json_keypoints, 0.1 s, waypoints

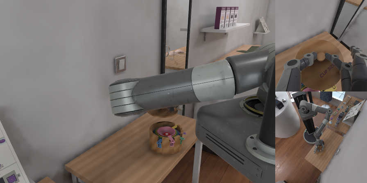R 692 -49 169, 76 -18 -62, -19 -98 5, 22, tips 0 -24 175, 30 99 175, 0 21 177, -30 105 172. Base. Camera -271 518 678, 86 -37 -35, -40 -92 -2
{"arm": {"points": [600.7, -27.8, 243.9, 696.3, -28.6, 168.4, 688.5, -69.5, 170.4], "thumb": [0.0, -23.9, 175.2], "index": [30.3, 99.4, 174.9], "middle": [0.0, 21.0, 177.3], "ring": [-30.3, 104.8, 172.3]}, "base": [0.0, 0.0, 0.000]}

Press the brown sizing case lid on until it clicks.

{"arm": {"points": [528.2, -0.2, 243.8, 621.9, -7.3, 168.1, 617.1, -33.8, 169.4], "thumb": [0.0, -2.1, 166.3], "index": [30.3, 99.2, 175.0], "middle": [0.0, -15.1, 159.9], "ring": [-30.3, 108.6, 169.5]}, "base": [0.8, 0.0, 0.000]}
